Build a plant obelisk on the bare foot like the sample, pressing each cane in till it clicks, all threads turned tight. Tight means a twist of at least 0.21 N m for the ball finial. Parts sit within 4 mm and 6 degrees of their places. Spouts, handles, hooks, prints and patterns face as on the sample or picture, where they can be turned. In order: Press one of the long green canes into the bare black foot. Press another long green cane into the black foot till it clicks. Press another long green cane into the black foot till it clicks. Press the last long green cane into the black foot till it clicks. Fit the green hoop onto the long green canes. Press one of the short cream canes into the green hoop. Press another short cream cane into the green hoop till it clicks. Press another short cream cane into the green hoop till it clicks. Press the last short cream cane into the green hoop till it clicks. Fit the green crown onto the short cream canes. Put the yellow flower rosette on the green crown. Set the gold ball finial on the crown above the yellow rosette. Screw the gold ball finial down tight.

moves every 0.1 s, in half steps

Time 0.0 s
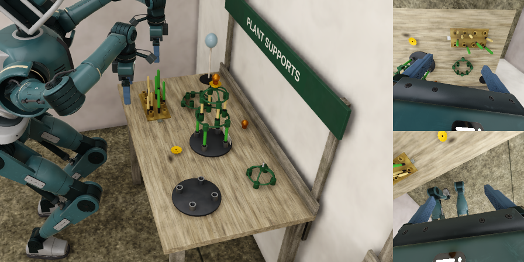C539 R453701546499600500506500400110e422658479 L472702620501600499494501600110e428660680

hold
R484494496
R464484489
R438476483
R423476477
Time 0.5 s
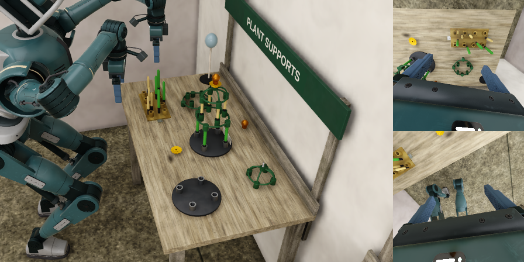C539 R444697543500600500506500400110e418658476 L472702620501600499494501600110e428660680

R429490478
R448510485500500500500e471504476
R473518493
hold
R498504500
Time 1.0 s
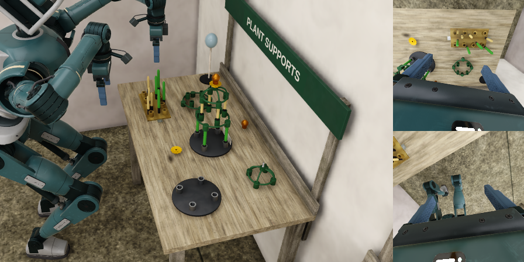C539 R435699541500600500506500400110e412659471 L472702620501600499494501600110e428660680

hold
R500500500
B500499500
B502496499
B504492499
B506487498
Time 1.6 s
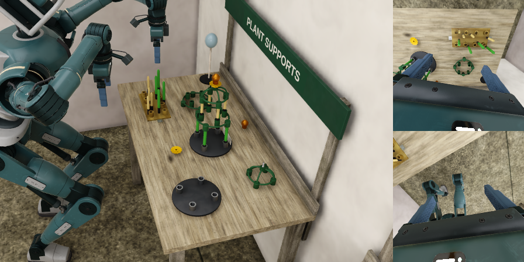C539 R436699539500600500506500400110e413659470 L474702618501600499494501600110e429660678

B507483497
B509479496
B511476496
B512472496
B513469495
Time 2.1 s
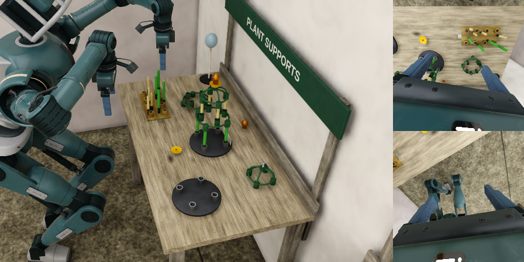C539 R441699526500600500504500400110e417659458 L480702605501600499496501600110e435660667

B514467494
B515465494
B516463494
B517461494
B518460493
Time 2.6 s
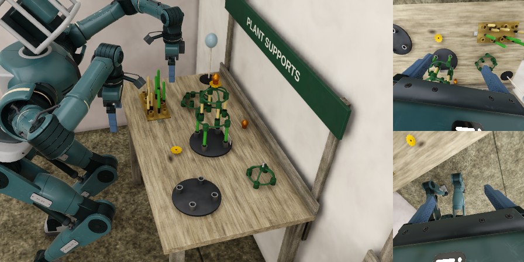C539 R449699505500600500502500400110e423659439 L490702583501600499498501600110e446660647

B518460493
B517460493
B517460494
B517461494
B516463494
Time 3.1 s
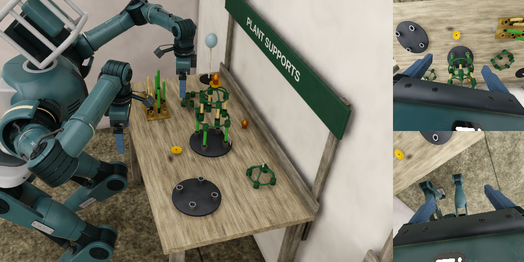C539 R457699483500600500500500400110e430659417 L500702560501600499500501600110e458660624

B515465494
B514467494
B514469495
B512472496
B511475496
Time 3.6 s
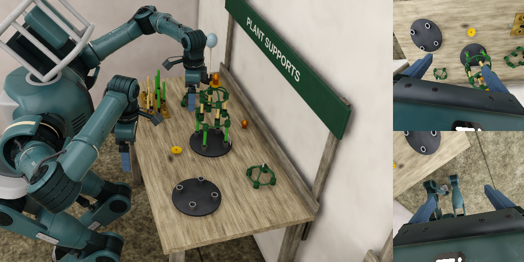C539 R463699465500600500498500400110e435659399 L507702542500600499502501600110e467660606

B509479496
B507483497
B506487498
B504491499
hold
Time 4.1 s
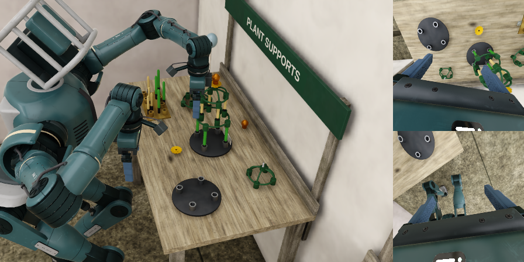C539 R466699457500600500497500400110e437659390 L511702533500600499503501600110e471660597

hold
hold
hold
hold
R500498500 L500498500
R500490500e500490500 L500490500e500490500
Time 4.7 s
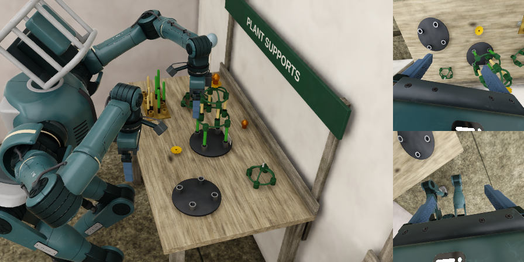C539 R466699458500600500497500400110e437659390 L510702534501600499503501600110e471660597

R500476500e500476500 L500476500e500476500
R500460500e500462500 L500460500e500462500
R500448500e500454502 L500448500e499454498
R500448500e500454502 L500448500e499454498
R498456500e500458500 L500454500e500458500
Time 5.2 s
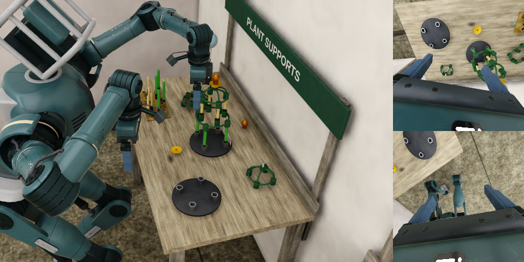C539 R466688458500600500497500400110e437650391 L510692534501600499503501600110e471651596

R500458500e500458500 L500458500e500458500
R500460500e500458500 L500460500e500458500
R500460500e500460500 L500460500e500460500
R500462500e500460500 L500462500e500460500
R500462500e500462500 L500464500e500460500
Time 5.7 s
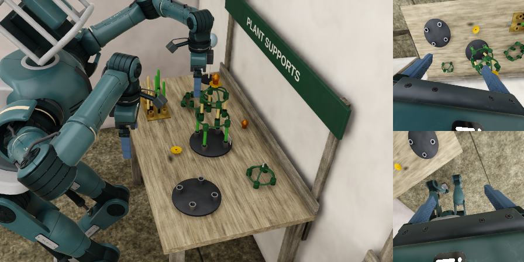C539 R466677458500600500497500400110e437639390 L510681534501600499503501600110e471640596

R500470500e500464498 L500470500e501464502
Re500476498 L500484500e501476502
hold
L500502500
hold
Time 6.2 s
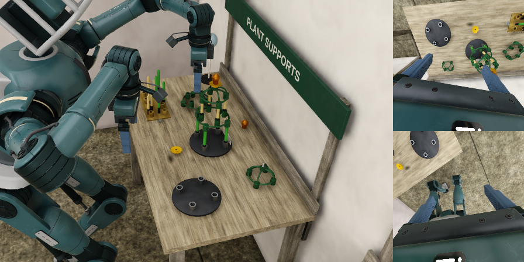C539 R466674457500600500497500400110e437634390 L510678533500600499503501600110e471635597

hold
L487516526500502500460
L476534554500504500460
L466550578500506500460
L462556585500508500460
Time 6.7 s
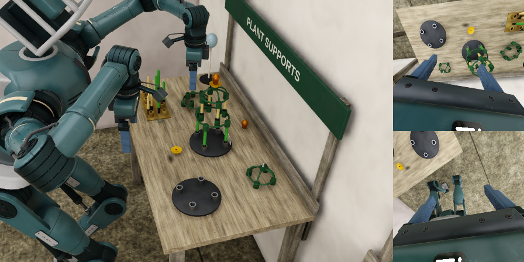C539 R466674458500600500497500400110e437634390 L506683543501600499505501600087e467639607

L459558591500508500460
L457558590500508502460e441538580
L457560592501508502462e434536574
L459560593502508500500
L459560591500508500500
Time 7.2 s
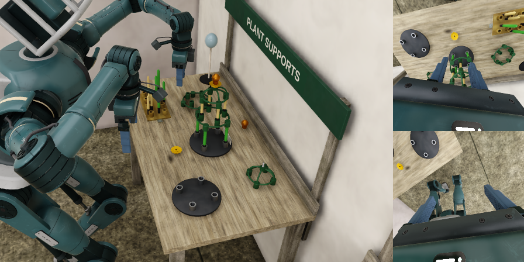C539 R466674457500600500497500400110e437634390 L496699567501600499513500599042e451650628

L459558591500508502500
L459558591501508502500
L459560591502508500500
L460562589500508500500
L460562589500508500500
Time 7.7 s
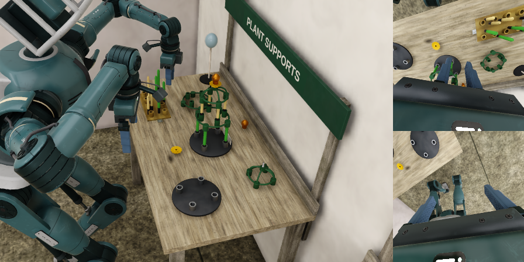C539 R466674458500600500497500400110e437634390 L486715590501600499520501598031e429662640

L460564589502508500500
L462564587502508500500
L462566585500508500500
L463566582500506500500
L472558565502506500500
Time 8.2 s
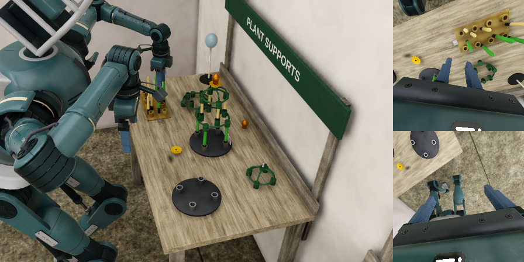C539 R466674458500600500497500400110e437634390 L476732613501600499527500596031e408668644

L481548545
L490528522500502500500
hold
hold
hold
hold
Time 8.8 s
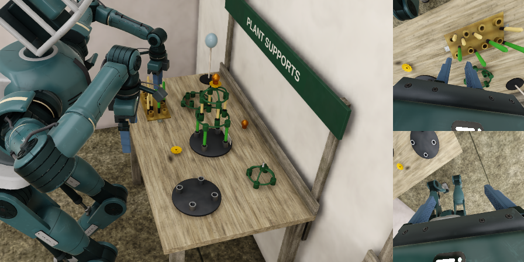C539 R466674458500600500497500400110e437634390 L474738619500600500529500596031e404669644

L503514503
L505528505
L503538505
L500538502
L500538502
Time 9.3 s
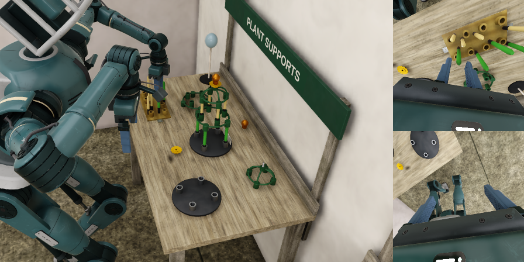C539 R466674458500600500497500400110e437634390 L474745620500600500528500596031e406668644

L500536500500500500489
L500534500
L500532500
L500520500
hold
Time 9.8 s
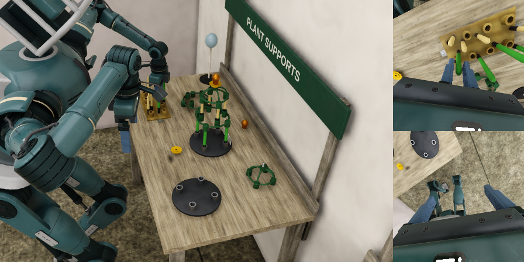C539 R466674458500600500497500400110e437634390 L474753620500600500529500596020e410669644

hold
L500500500500500500480
hold
hold
hold
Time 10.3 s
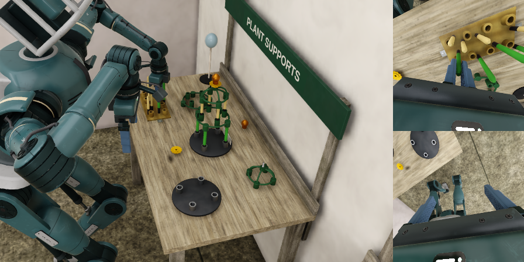C539 R466674458500600500497500400110e437634390 L474753620500600500528500596011e410669644

hold
hold
L501468496
L503438488
L511420466
L517422440
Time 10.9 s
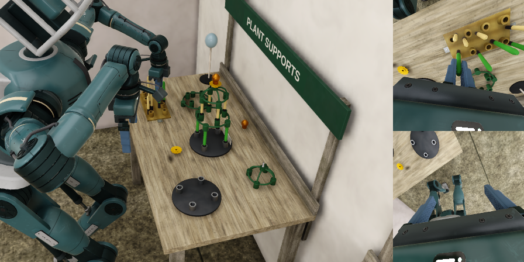C539 R466674458500600500497500400110e437634390 L475743617500600500528500596011e408668644

L523436417
L526454403
Re502500500 L528470396e587480489
L531478392
L531484392500500498500
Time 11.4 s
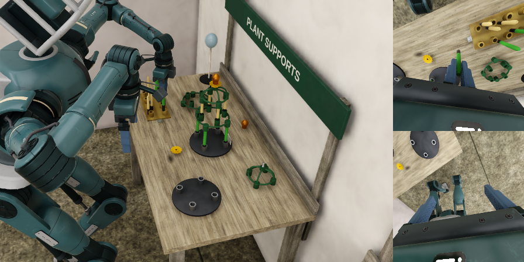C539 R466674458500600500497500400110e437634390 L482731592500600500528500596011e426664642

L529494392
L529498390
L529500390e605484443
L529502390e604484431
L531502392
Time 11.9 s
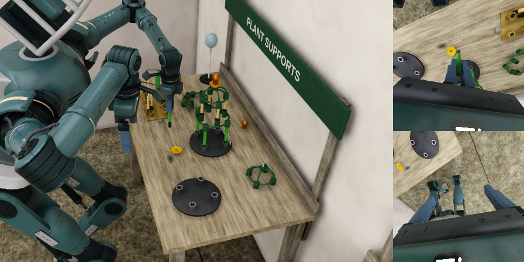C539 R466674458500600500497500400110e437634390 L489731564500600501529499596011e453660628

L529506392
L529508392
L531508392e575504405
L531508392e565502403
L529512392e555506402
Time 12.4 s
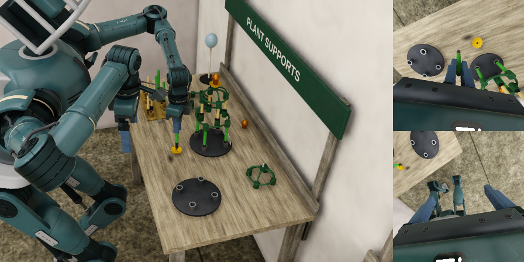C539 R466674458500600500497500400110e437633390 L496733535500600500528500596011e474660605

L529514392e547510400
L531512392
L529514392
L528520394
L530520394
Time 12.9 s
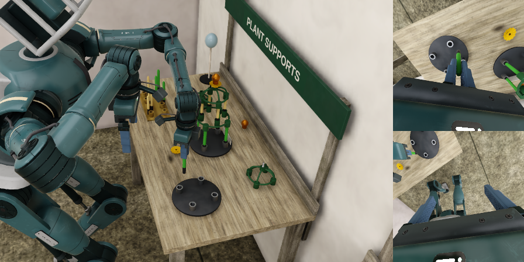C539 R466674458500600500497500400110e437634390 L503737507500600500528500596011e483665577

L530522394e507520386
L529524400
L522528419
L516528444
L511518472
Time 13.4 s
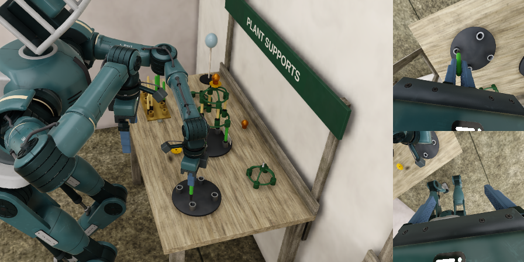C539 R466674457500600500497500400110e437633390 L508743484500600500528500596011e483671553

hold
hold
hold
hold
hold
L501506502502500500500
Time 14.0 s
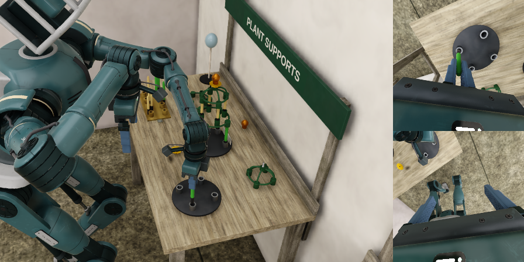C539 R466674458500600500497500400110e437633390 L509744483500600500529500596011e482672551

L503514505
L503524505
L501532502
L500538500
L500540500
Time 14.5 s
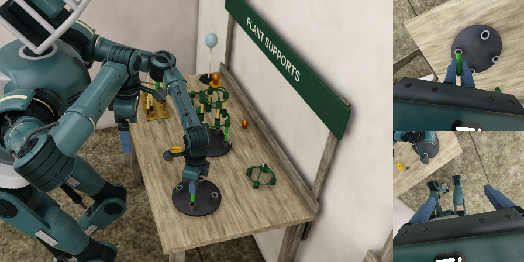C539 R466674458500600500497500400110e437633390 L510750484500600500528500596011e482676550

L500538500
L500536502
L500536502
hold
L500534502
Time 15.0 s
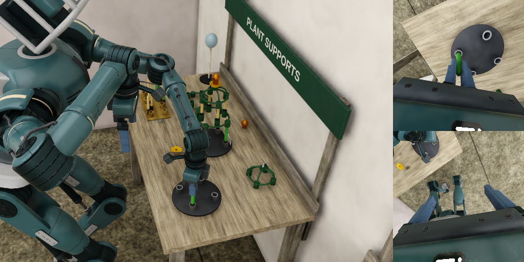C539 R465674458500600500497500400110e437633390 L510752484500600500528500596011e481678550

L500532502
hold
hold
L500516502
R504500499 L500502502500500498520
L500498500
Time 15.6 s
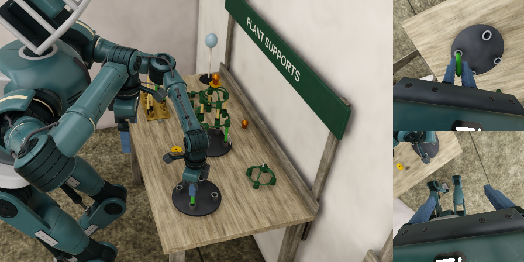C539 R466674457500600500497500400110e437634390 L510752484500600500528500596019e481677550

hold
hold
L500494500
L500468500
L499438506
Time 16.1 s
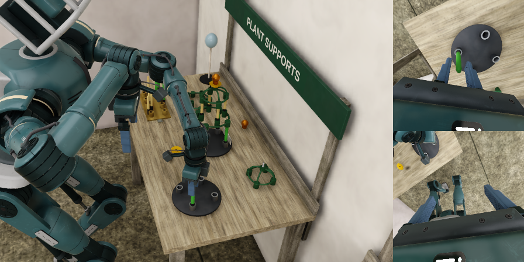C539 R466674458500600500497500400110e437633390 L510748484501600500529500596031e482676551

L495428530
L488438559
L481458586e510464595
L477478603e502472608
L476490614e493484614
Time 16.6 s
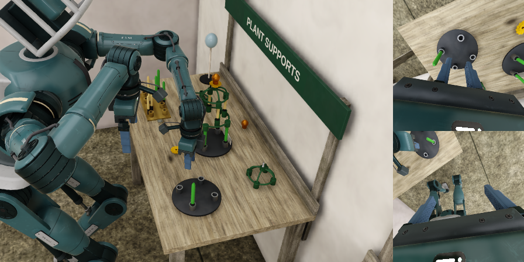C539 R466673458500600500497500400110e437634390 L506736503501600500529500596031e484667570

L476490614e483486609
L477496612e476490605
L477496612e465488607
L476498614501500502500e458488605
L474498613
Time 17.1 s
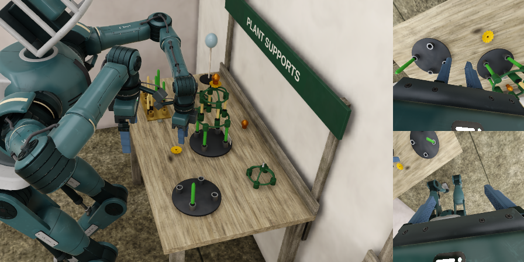C539 R466674458500600500497500400110e437635390 L500734532501600500529500596031e477664599

L475494611
L475498611
L477498612
L477500612e422496582
L477500612
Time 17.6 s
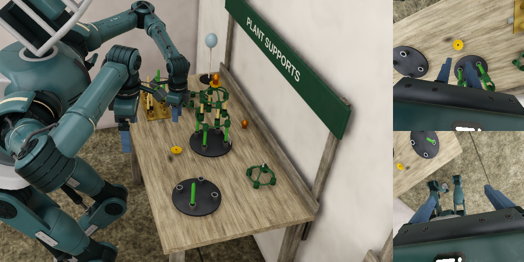C539 R466674458500600500497500400110e437634390 L494734561501600500529500596031e460663623

L477500610
L477502612
L477502612
L475502611
L475502609
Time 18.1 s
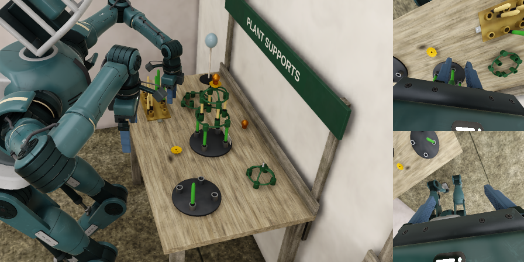C539 R466674458500600500497500400110e437634390 L488734590501600500529499596031e435665638

L477502610
L477504612500500500500
L477506612
L477508610
L477510610
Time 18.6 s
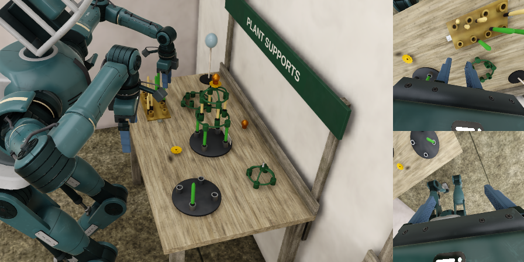C539 R466674458500600500497500400110e437634390 L482735619501600500529500596031e414668644

L478512606
L481516586
L487520561
L494514532
hold
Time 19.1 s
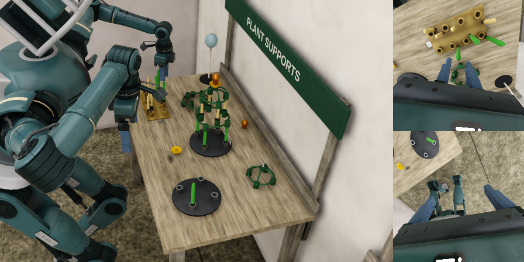C539 R466674458500600500497500400110e437634390 L479739636501600501529499596031e406668644

L500500500
hold
L500504500500500502500
L498520500
L498536500
L498548500
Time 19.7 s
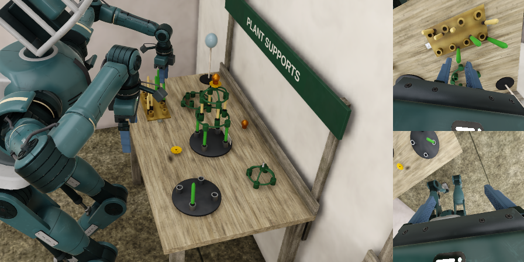C539 R466674458500600500497500400110e437634390 L479743636500600500529500596031e407668644

L500552500498500500489
L500548500
L500538500
L498522500
hold
